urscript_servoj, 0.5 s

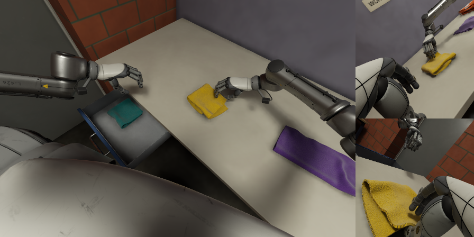R joints 59 34 -61 75 123 -51 -72, 649 7 859, -3 40 -92, -11 91 40, 30, tips 15 27 135, 25 74 135, 7 74 136, -11 74 132. L joints -18 99 -22 125 9 9 59, 458 370 963, 24 -24 -94, -67 66 -34, 49, tips 13 -18 134, 25 -83 135, 7 -83 135, -12 -83 131. Torso joints 746. Base. Head 22 58. Camera 119 28 1430, 49 20 -85, 37 -93 0
servoj([1.0258, 0.5981, -1.0708, 1.3147, 2.1547, -0.8914, -1.2512]) # right
rq_move(180) # right
set_thumb([0.015, 0.027, 0.135]) # right
set_index([0.025, 0.074, 0.135]) # right
set_middle([0.007, 0.074, 0.136]) # right
set_ring([-0.011, 0.074, 0.132]) # right
servoj([-0.3165, 1.7335, -0.3798, 2.1884, 0.1626, 0.1564, 1.0261]) # left
rq_move(135) # left
set_thumb([0.013, -0.018, 0.134]) # left
set_index([0.025, -0.083, 0.135]) # left
set_middle([0.007, -0.083, 0.135]) # left
set_ring([-0.012, -0.083, 0.131]) # left
set_torso([0.746])
set_base([0.000, 0.000, 0.0000])
set_head([0.3836, 1.0115])

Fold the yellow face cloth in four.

servoj([1.0129, 0.6136, -1.0728, 1.3424, 2.1501, -0.8813, -1.2470]) # right
rq_move(206) # right
set_thumb([0.016, 0.034, 0.134]) # right
set_index([0.025, 0.069, 0.135]) # right
set_middle([0.007, 0.068, 0.136]) # right
set_ring([-0.011, 0.069, 0.132]) # right
rq_move(134) # left
